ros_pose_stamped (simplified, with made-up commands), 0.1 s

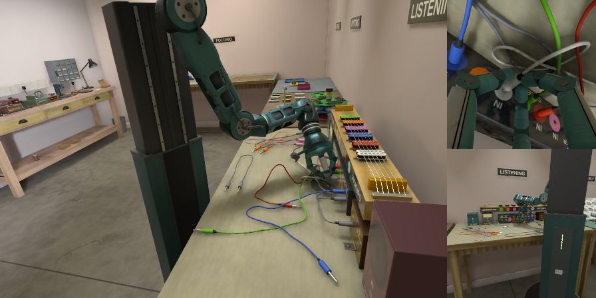R 297 356 46, 28 13 -95, -65 76 -8, 12, tips 0 -21 152, 8 5 148, -11 6 150. Base. Camera 675 -410 505, -71 59 -38, 67 74 -10
pose: {position: {x: 0.2968, y: 0.3563, z: 0.0457}, orientation: {x: -0.348, y: 0.925, z: 0.014, w: 0.154}}
gripper: {position: 0.0120}
thumb: {thumb_x: 0.0000, thumb_y: -0.0214, thumb_z: 0.1523}
index: {index_x: 0.0080, index_y: 0.0046, index_z: 0.1481}
middle: {middle_x: -0.0107, middle_y: 0.0062, middle_z: 0.1500}
base: {forward: 0.0000, left: 0.0000, turn_left: 0.000}

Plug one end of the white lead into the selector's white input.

pose: {position: {x: 0.2962, y: 0.3562, z: 0.0427}, orientation: {x: -0.350, y: 0.912, z: 0.017, w: 0.213}}
gripper: {position: 0.0123}
thumb: {thumb_x: 0.0000, thumb_y: -0.0203, thumb_z: 0.1524}
index: {index_x: 0.0093, index_y: 0.0052, index_z: 0.1489}
middle: {middle_x: -0.0106, middle_y: 0.0060, middle_z: 0.1500}
